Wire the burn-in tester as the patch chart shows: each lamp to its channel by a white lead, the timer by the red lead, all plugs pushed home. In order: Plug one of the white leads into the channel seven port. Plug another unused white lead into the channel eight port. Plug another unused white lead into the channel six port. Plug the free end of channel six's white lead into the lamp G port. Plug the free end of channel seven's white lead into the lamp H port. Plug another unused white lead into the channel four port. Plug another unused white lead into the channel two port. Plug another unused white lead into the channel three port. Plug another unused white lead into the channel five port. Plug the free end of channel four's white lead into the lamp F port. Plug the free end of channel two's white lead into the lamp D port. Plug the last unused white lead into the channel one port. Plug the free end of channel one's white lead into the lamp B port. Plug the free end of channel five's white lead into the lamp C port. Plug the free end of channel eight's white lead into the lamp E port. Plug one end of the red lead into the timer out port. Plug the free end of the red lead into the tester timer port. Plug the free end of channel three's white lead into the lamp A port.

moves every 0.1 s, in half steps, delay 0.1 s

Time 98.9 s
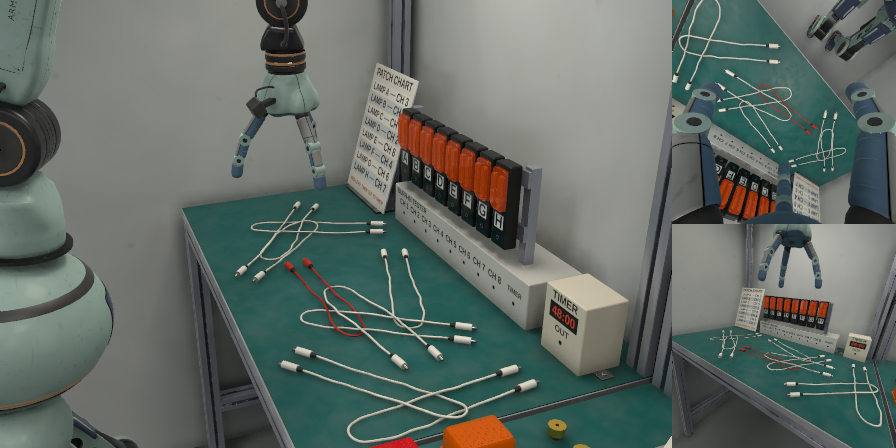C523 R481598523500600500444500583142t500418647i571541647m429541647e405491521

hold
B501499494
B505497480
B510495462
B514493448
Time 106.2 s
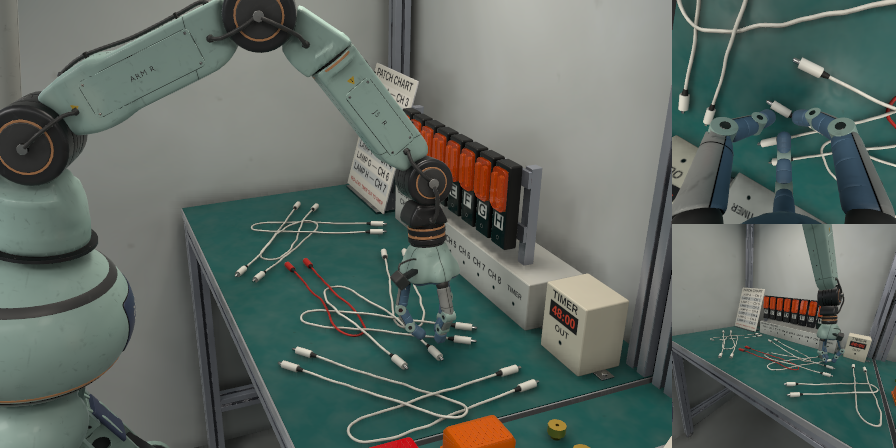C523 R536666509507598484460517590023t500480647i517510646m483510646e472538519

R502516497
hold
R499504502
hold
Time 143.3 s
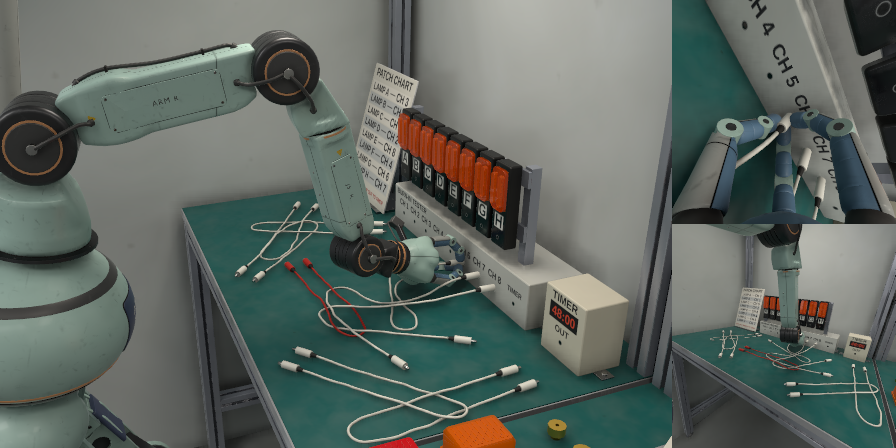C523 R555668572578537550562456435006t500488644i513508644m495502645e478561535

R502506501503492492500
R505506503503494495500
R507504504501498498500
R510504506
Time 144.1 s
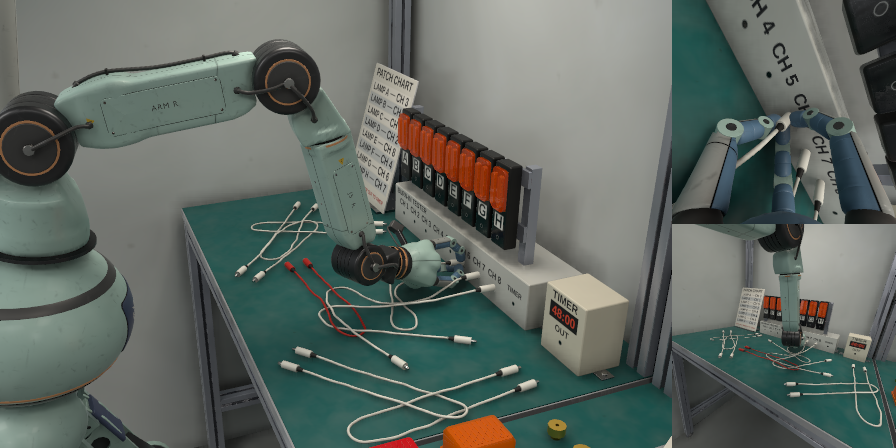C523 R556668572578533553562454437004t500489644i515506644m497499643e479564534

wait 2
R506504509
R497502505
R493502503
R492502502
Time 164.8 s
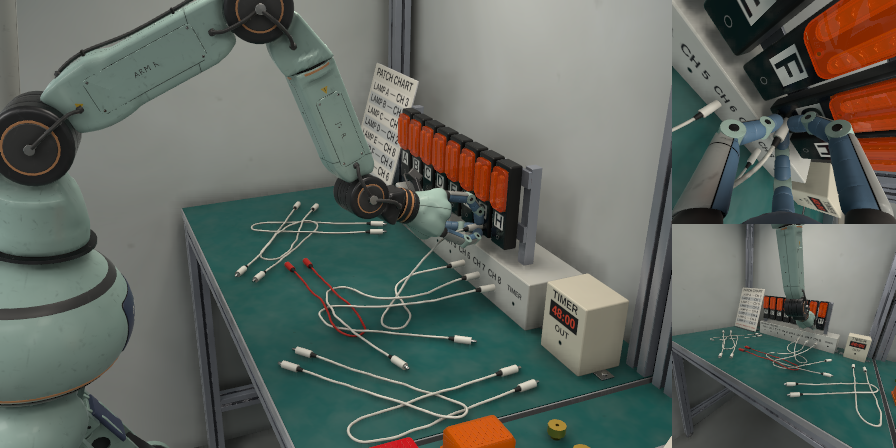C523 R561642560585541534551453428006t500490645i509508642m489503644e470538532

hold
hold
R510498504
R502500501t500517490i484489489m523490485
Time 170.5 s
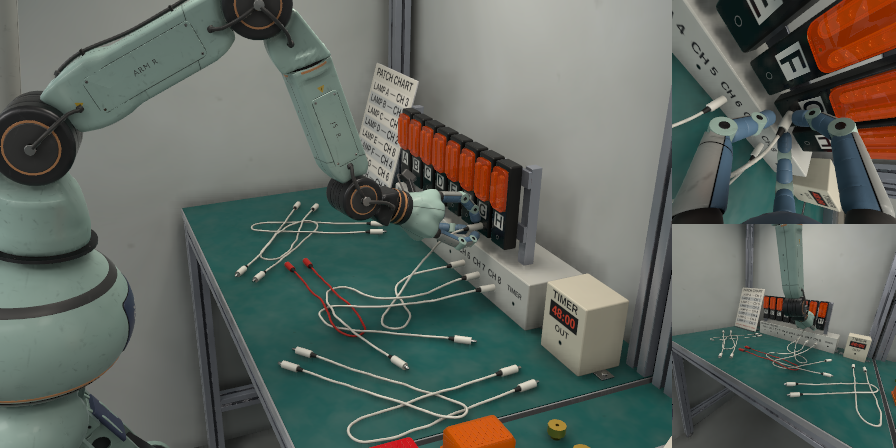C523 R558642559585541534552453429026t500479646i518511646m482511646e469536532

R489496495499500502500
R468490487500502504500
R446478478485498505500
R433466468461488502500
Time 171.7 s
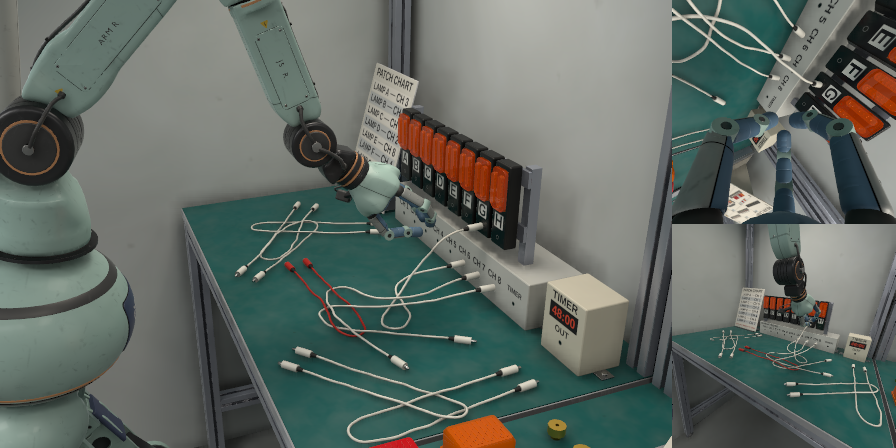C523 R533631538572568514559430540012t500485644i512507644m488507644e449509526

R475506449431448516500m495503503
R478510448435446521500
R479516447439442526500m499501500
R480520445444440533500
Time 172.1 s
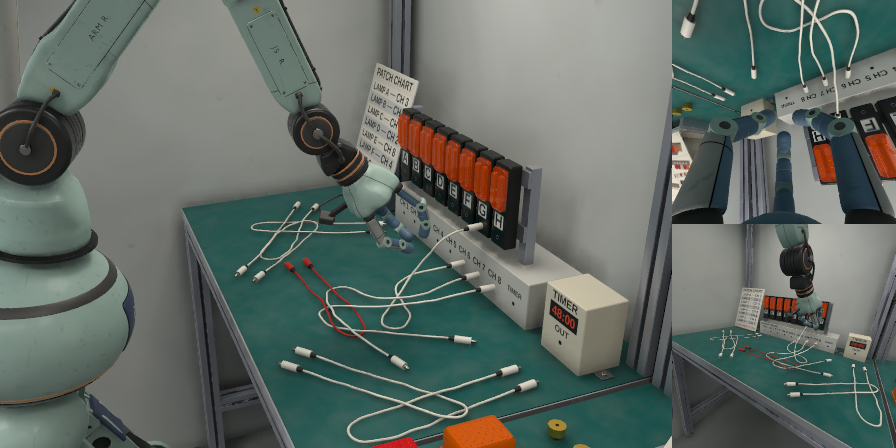C523 R527633527558581504538468587024t500480647i517510647m483510647e446507522

R483520452457450532500
R489518465473464524500
R494514475484474518500
R493514477488476516500
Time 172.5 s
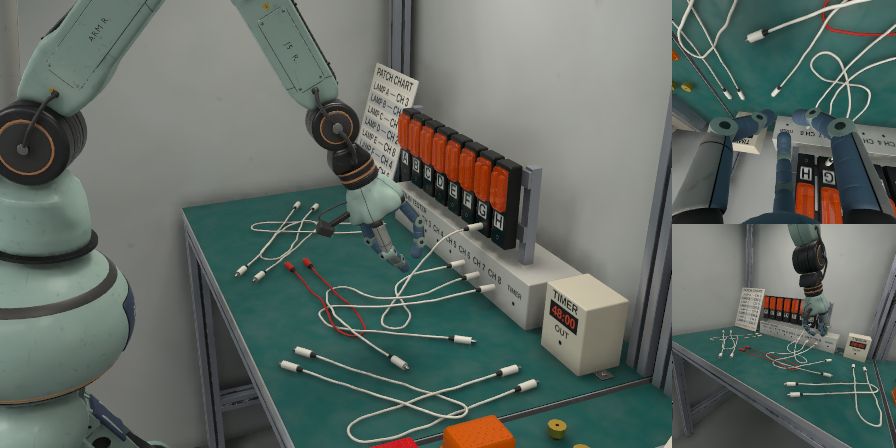C523 R524638519541591498513496599024t500480647i517510647m483510647e448508520

R494514475487476513500
R494516475484476514500
R495516478486476515500
R491538466479458522500
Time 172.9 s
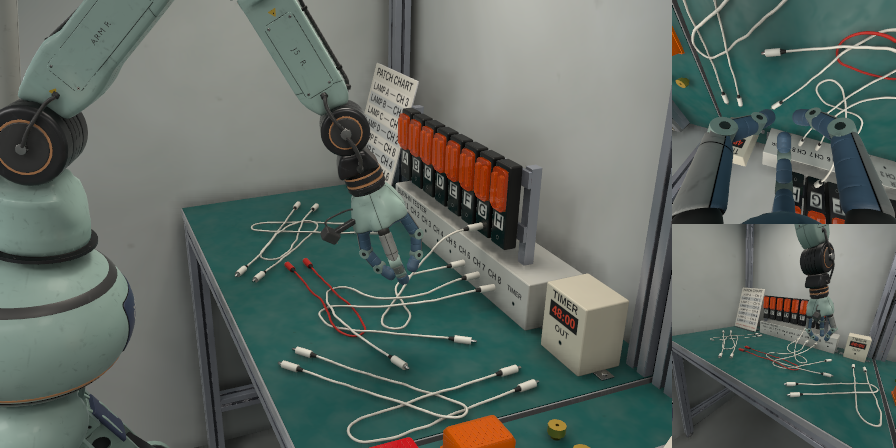C523 R522641514532595496495506600024t500480647i517510647m483510647e451511519

R485566448470436533500
R487582449471436536500
R493580465479448529500
R496560483488470519500
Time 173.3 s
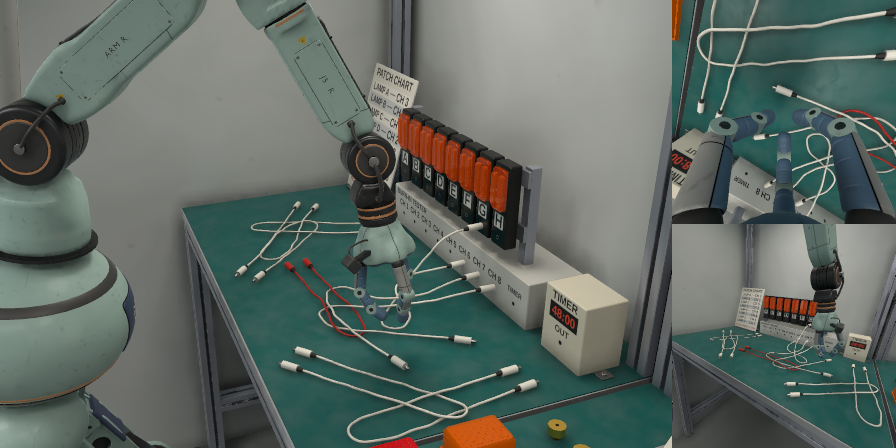C523 R519657504513598487450517585024t500480647i517510647m483510647e462522516

R497536493495490508500
R498516499
hold
R500500500500500500500
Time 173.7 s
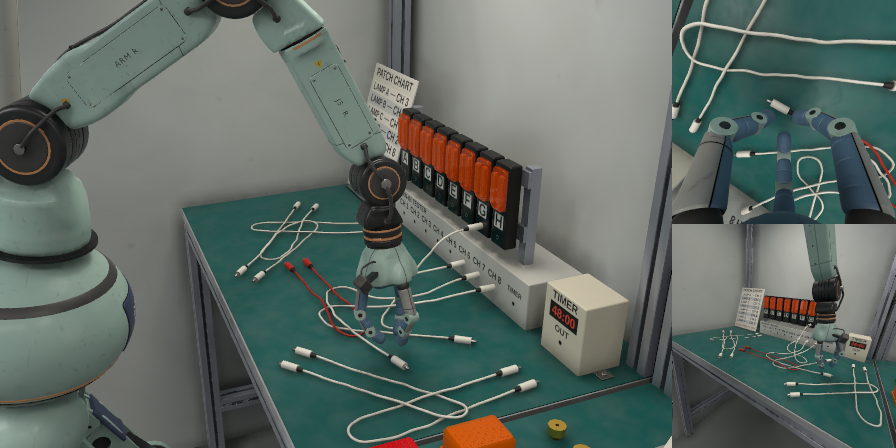C523 R519662503509599486445517582024t500480647i517510647m483510647e465526516

R500500500
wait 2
R506518494500494500500
R511534490499488497500
R507534493
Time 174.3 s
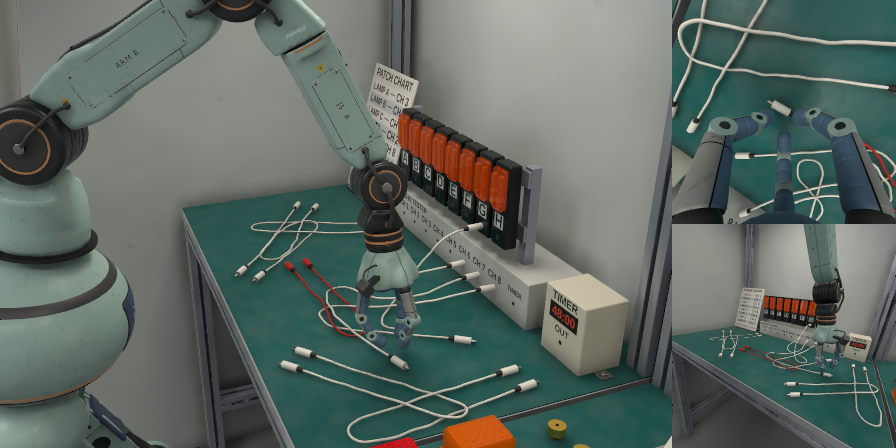C523 R520665502510599486443517580024t500480647i517510647m483510647e466528516

R502520497
R500510500500500500500
hold
hold
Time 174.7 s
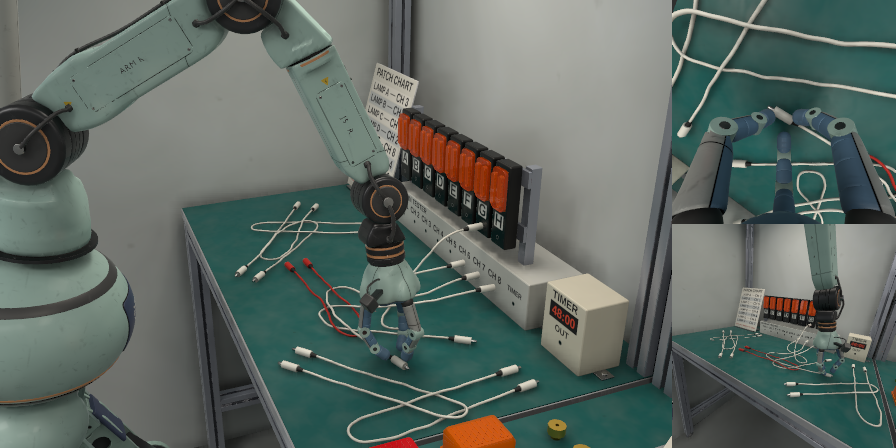C523 R520669502511598486441518579024t500480647i517510647m483510647e469531515

hold
R498504499
R497510498
R498514499
R500512500502498501500
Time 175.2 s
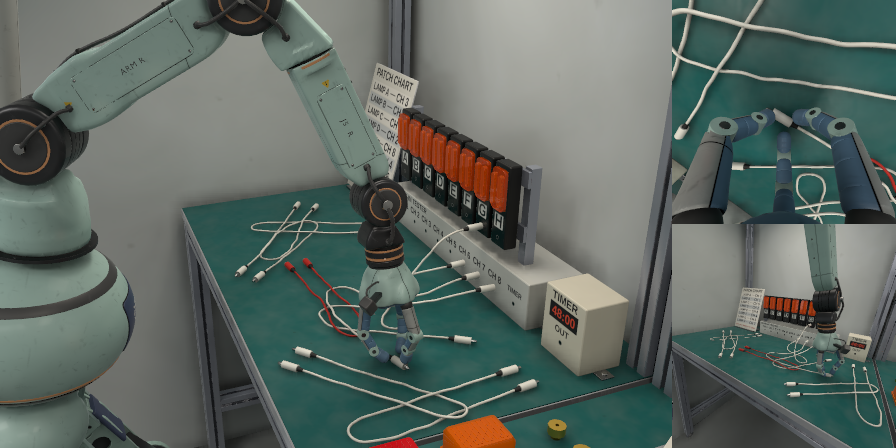C523 R520670502511598486441518579024t500480647i517510647m483510647e469533515

R502508497
R503508495
R504508493
R504508493
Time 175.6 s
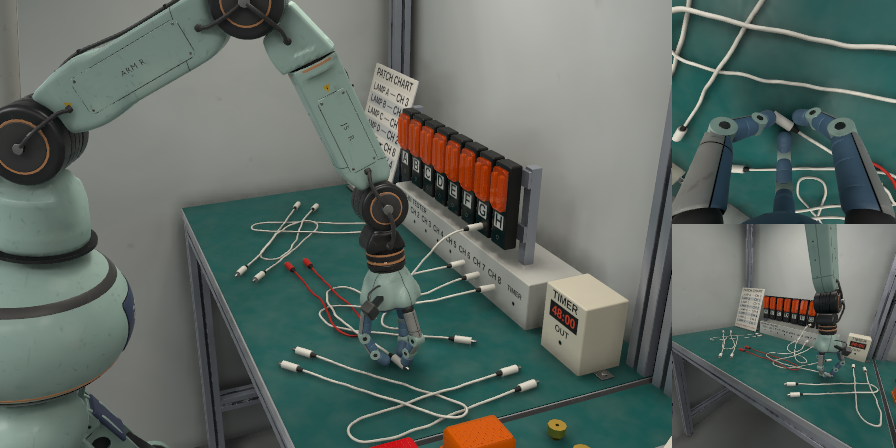C523 R521671501511598486441517579024t500481646i517510647m483510647e470533514

R502508497
hold
R499506502499500502500t500498501i495497500m505497500
hold
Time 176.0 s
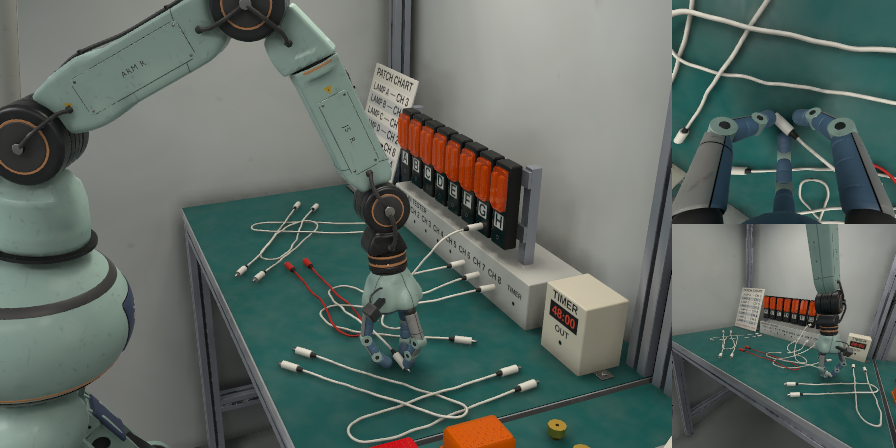C523 R521671500511598486441518578023t500481646i517510647m483510647e470534514

Ri495497500
R500506500t500499501i495497500m505497500
Ri495497500m505497500
Ri497498499m501499499
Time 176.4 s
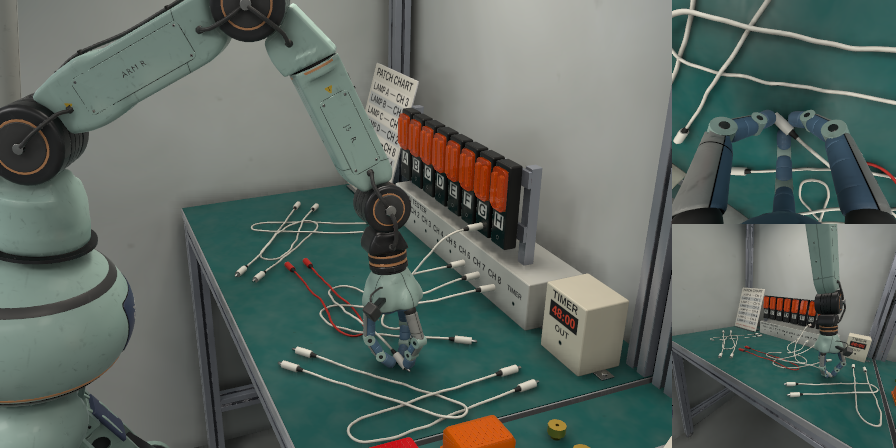C523 R521671500511598486441518578015t500481646i512507648m488507648e470534514

Rt500504498i492495495m508495495
hold
Ri493496496
Rt500504499i493496496m508496496
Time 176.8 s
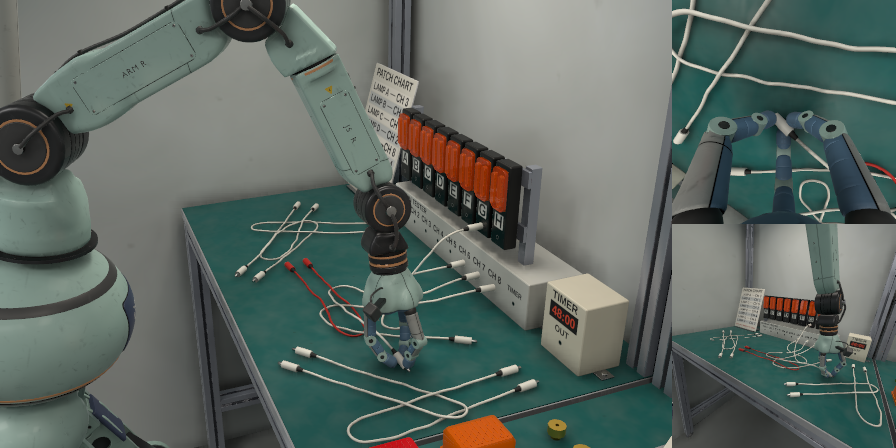C523 R521671500511598486441518579013t500482645i511506647m488506647e470534514

Rt500505499i492495495m509495495
Rt500506498i491495494m510495494
Rt500507498i490494494m512494494
Ri489494493m512493493
R499494502501500498500t500508497i488493493m513493493
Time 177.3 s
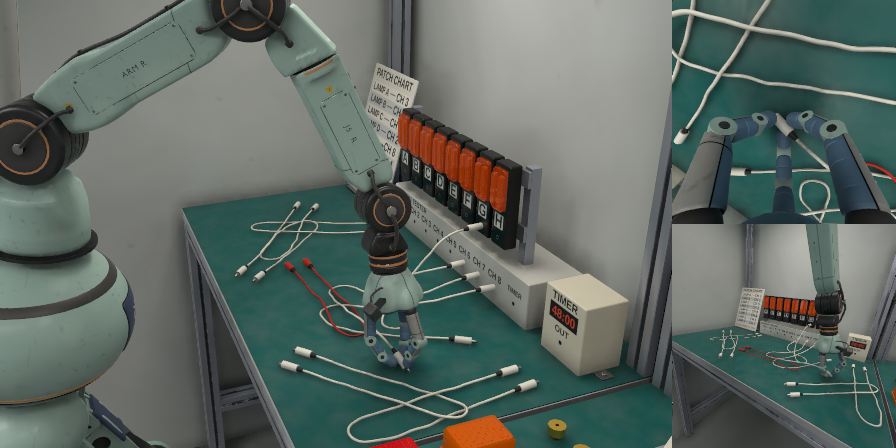C523 R521671500511598486441518579012t500482645i510506646m489506646e470534514

R498468503502500497500t500509497i486493492m514492492
R501430510503494492500t500509496m515493491
R504392524504482482500t500508496i484494491m516493490
R509384539504466472500i483494490m517492489
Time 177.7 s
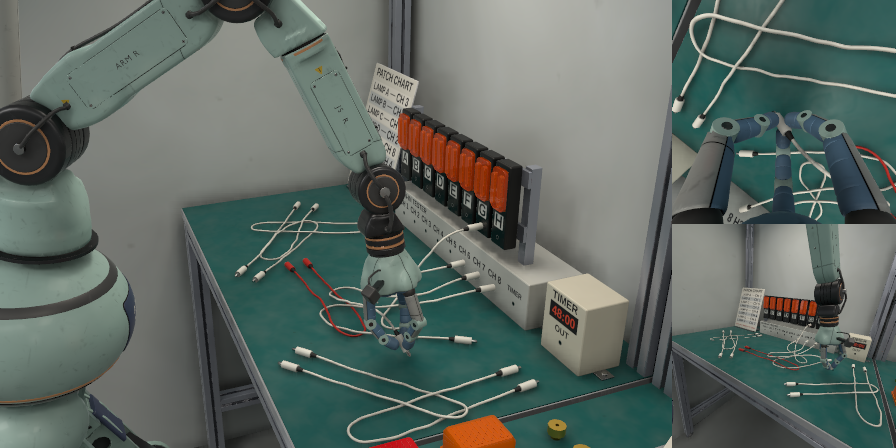C523 R522661502516598487439520577009t500485645i510504646m489505646e466528514

R517398556498452461500t500509496i482493490m518491489
R522426563494446454500t500510496i481493489m519491488
R525452558487448452500t500510495i480493488m520490487
R528472557484452454500t500511494i479492487m521490486
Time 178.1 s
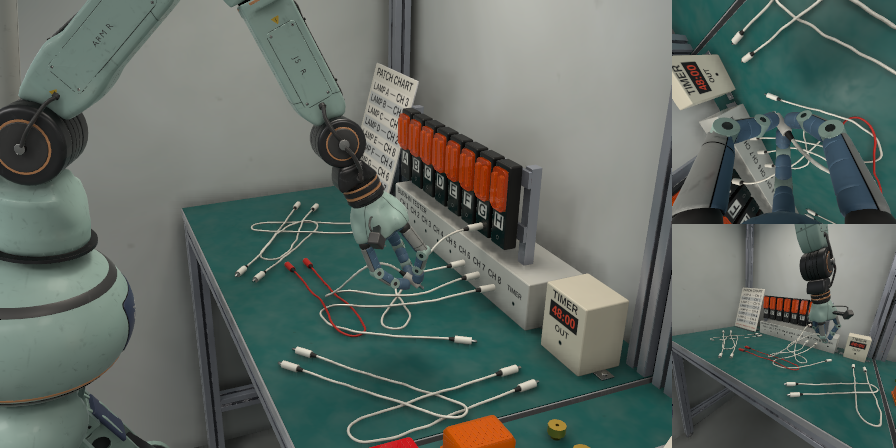C523 R527640515552586498425546547008t500485644i510504646m490505646e451510519

R533482561484454457500
R541490566487452461500t500512493i477491485m523489484
R549500568488450462500
R559510568493452462500t500513493i476491483m524488482
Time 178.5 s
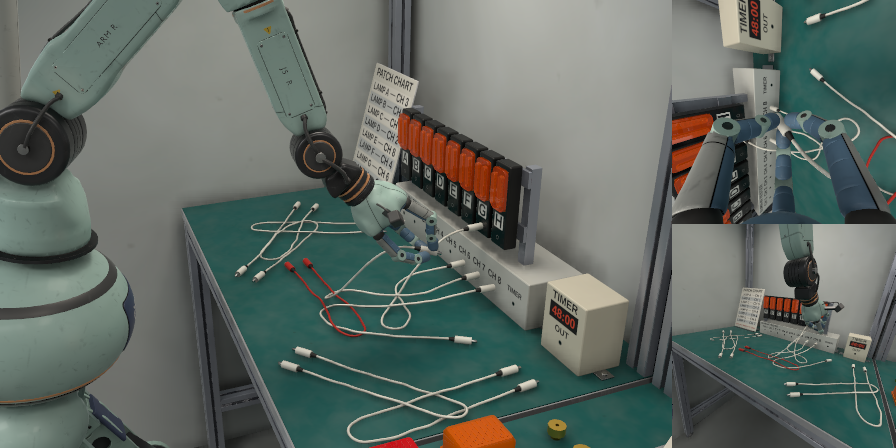C523 R535636527571570509430569518008t500486644i509504645m490505646e452512521

R570520565496456465500t500514492i475490482m525487481
R572526554500462469500i474490481m526487480
R566528541501472475500t500515492i473490481m527487480
R551524527503484483500t500516492i472489480m528486479
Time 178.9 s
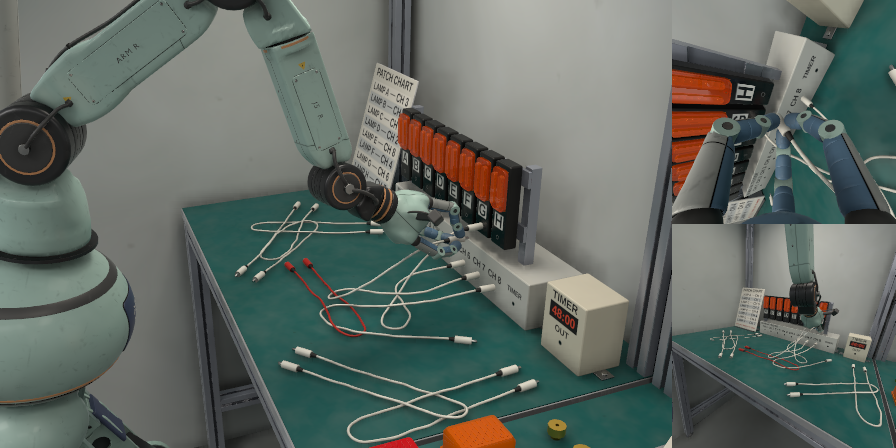C523 R551640542580550532448585496007t500486644i509504645m490505645e466528522

R531516515503492492500t500516491i471489479m529486478
R514508504t500517490i471488477m530485476
Ri470488476m531485475
hold
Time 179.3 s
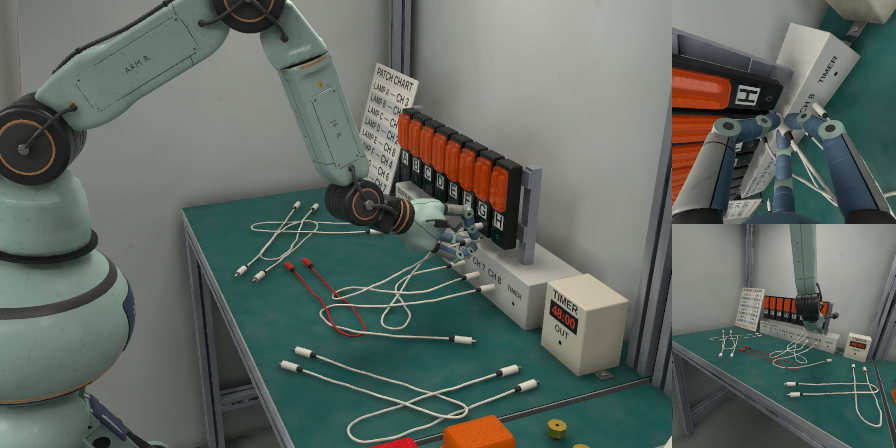C523 R555642544581547536451587496007t500487644i509504645m490505645e469532522

hold
hold
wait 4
R511500502498500503500i469489476m531485474
R520500503497502508500
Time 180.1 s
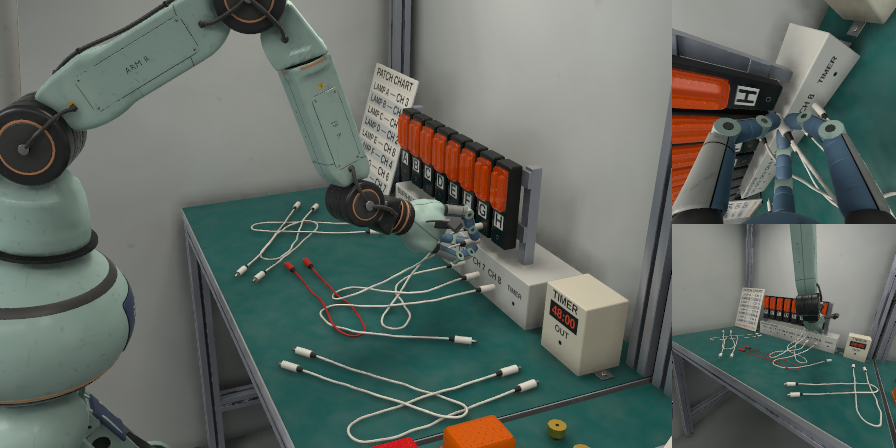C523 R556642544580548535451587495007t500487644i509504645m490505645e469532522

R521498504496502510500
R521496504496502510500
R518496504
R511500505
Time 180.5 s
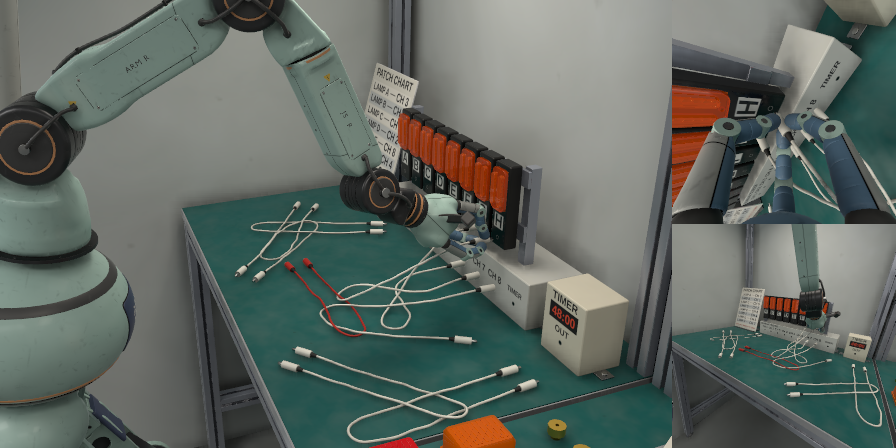C523 R561642545578553533445584494007t500487644i509504645m490505645e469532523

R510500504499500502500
R510500504i469489476m532485473
R511500505501500498500
R511500505
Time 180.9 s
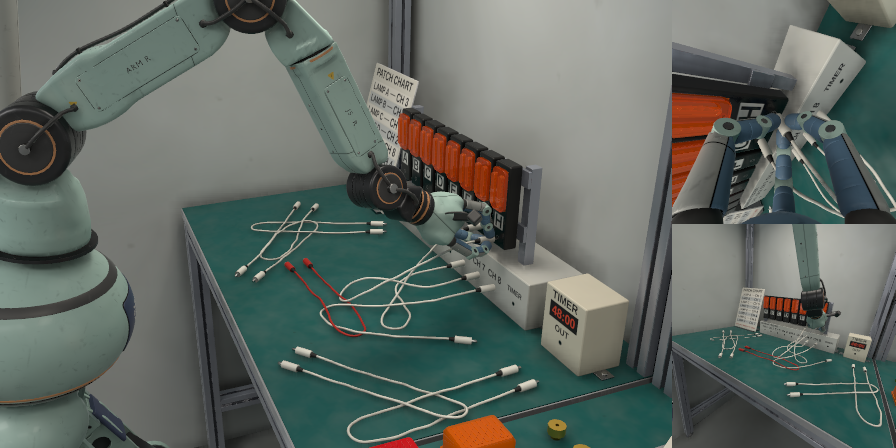C523 R563642546578553533445583494007t500487643i509505645m490506645e469533523

R514500504t500515491m531485475
R517500506
R519500507
R522500507
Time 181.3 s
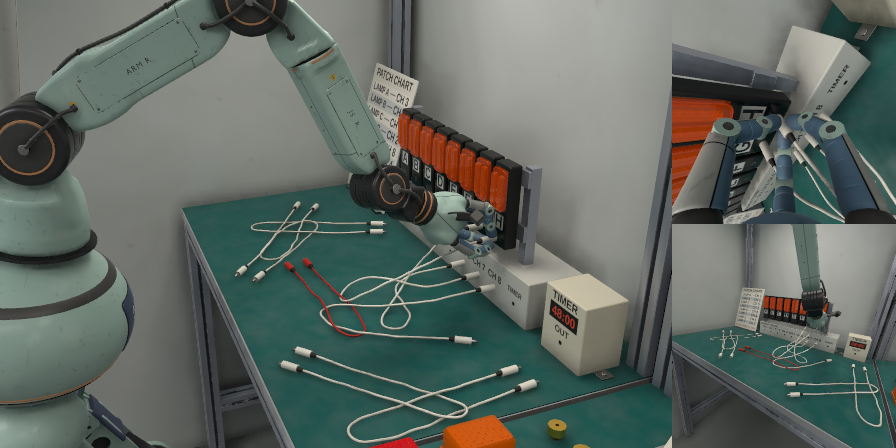C523 R564642546578553533445584494007t500488642i508506645m490507645e469534523

hold
Rt500513493i469488476
Rt500516491i472482476m529482476
hold
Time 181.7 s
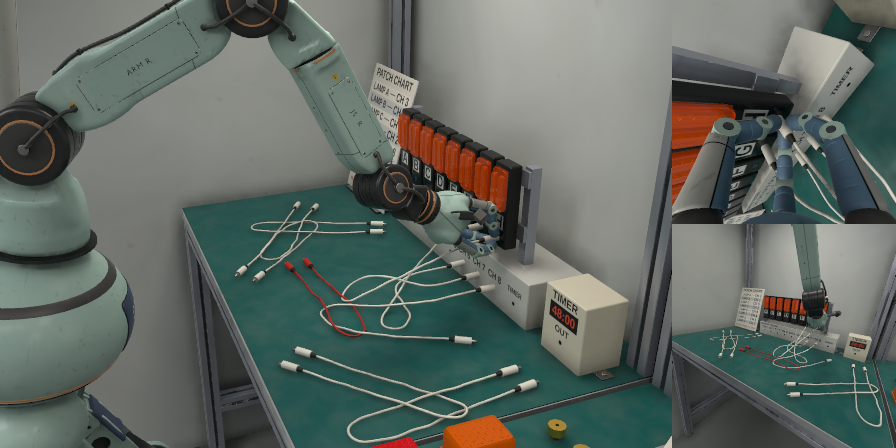C523 R565642547578553533445584494006t500489642i508506645m490507646e470534524

hold
R505502503
R498502499
R497502498t500517490i471485477
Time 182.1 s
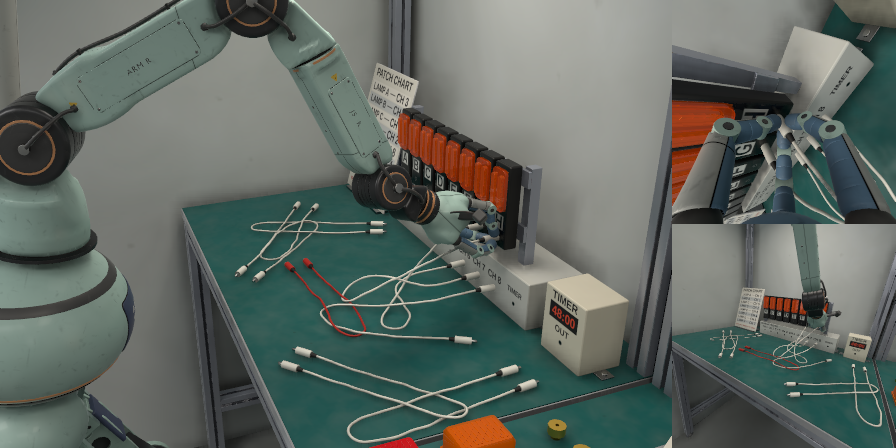C523 R564642547578553534446584494007t500488643i509504645m490506646e470534523

R494502499
hold
hold
Rt500514492i477489484m524488484
Rt500505498i492496496m509496496
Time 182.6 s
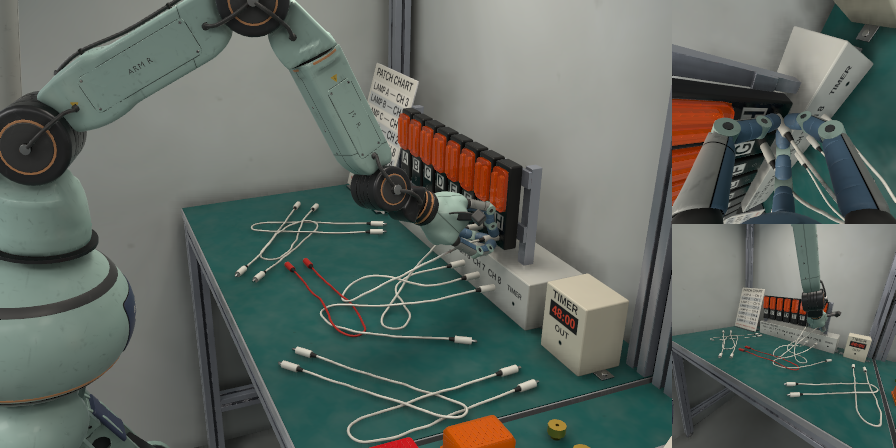C523 R564642546578553533446584494007t500487643i509504645m489505646e470534523

Rt500499500i501500500m499500500
R497500498t500497500i502502500m497502500
Rt500496499i503503499m497502499
Rm498502499
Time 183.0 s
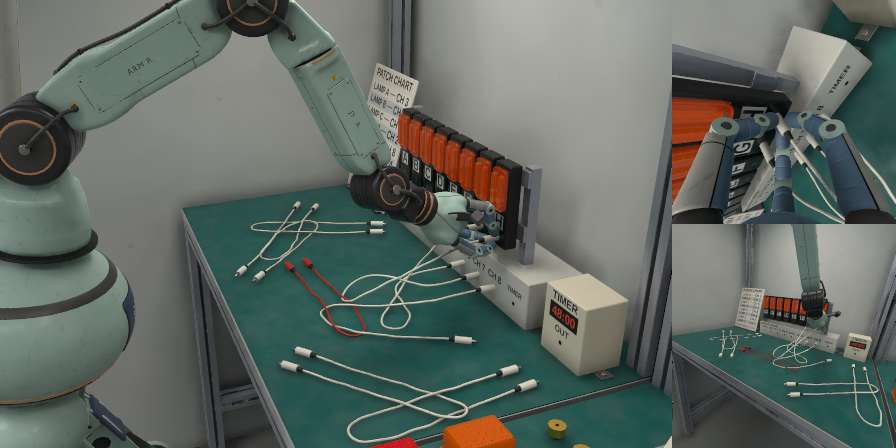C523 R564642546578553533446584494012t500484644i511504646m487506646e469534523

Ri502501500
Rt500499502i506503501m496503501
R496498500i506504501m496503501
R476492492501502503500t500498503m496503501
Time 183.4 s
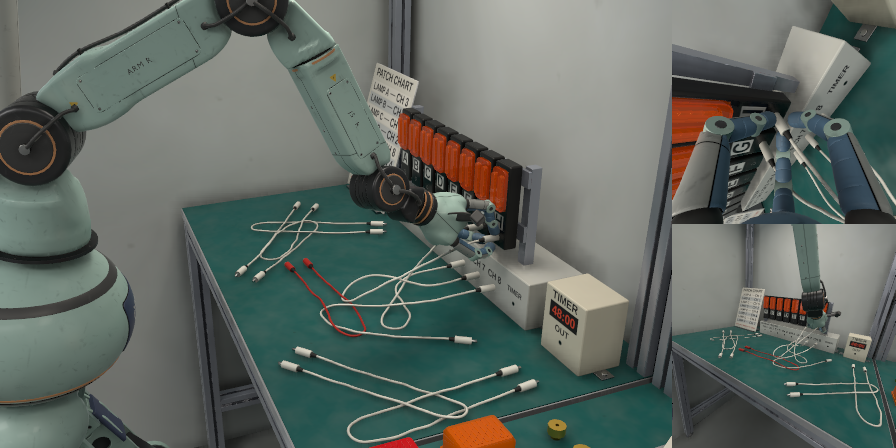C523 R564642546578553533446584494020t500481644i515508646m484508646e469533523

R454484483502506508500
R430472475514522518500t500498501i502501501
R419462471530542528500
R424464471543560534500t500499500
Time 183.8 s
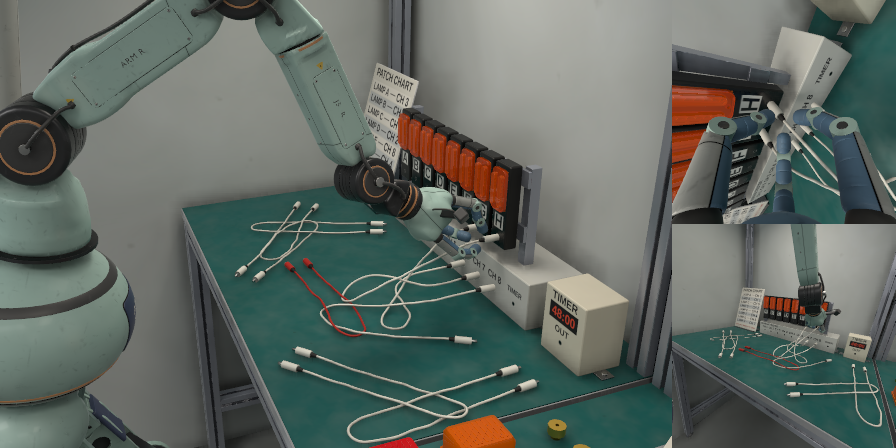C523 R555639543577557530440580502026t500479646i518510646m481510647e464526523

R434472473550568536500t500501500i499500500m501500500
R439478473554572534500t500504499i494497498m506497498
R440484472553574533500t500501500i499500500m501500500
R443490471551576532500t500505498i493496497m507496497
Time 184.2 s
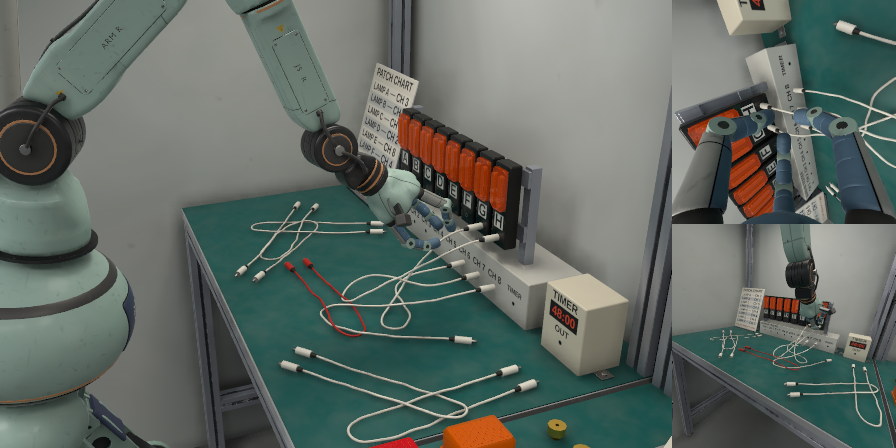C523 R539632536572567516437553557025t500480646i518510646m482510646e453512524

R444492472552576530500t500499501i501501501m499501501
R446496473550576529500m498501501
R448500470547578530500
R448506470543580534500
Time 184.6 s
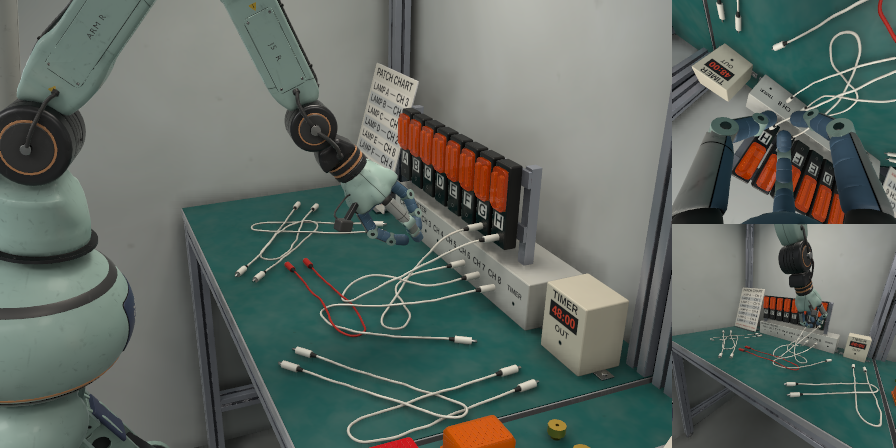C523 R525631529560580505482508598022t500481647i516509646m484509646e443504523

R451508472538576533500
R463506479528558527500
R477506483515538517500
R484506488509528513500
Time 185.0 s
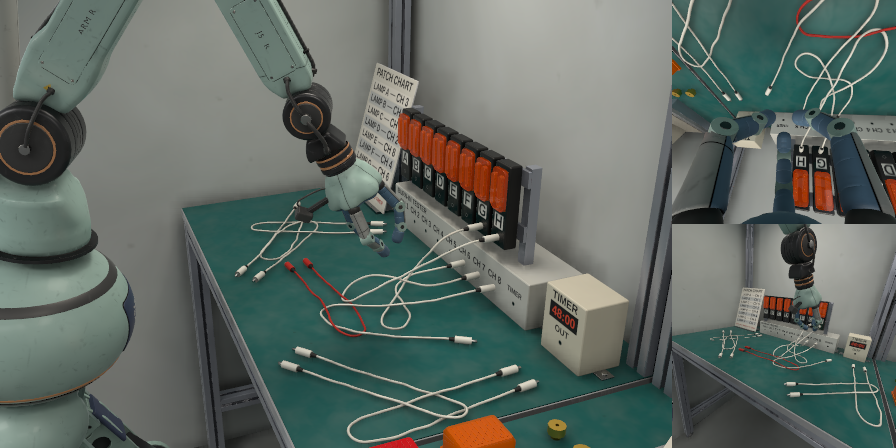C523 R516632523544590501530485594023t500480647i517510647m483510647e440502521

R485506490507526511500
R483504489509528513500
R483504489509528513500
R475510484514544516500
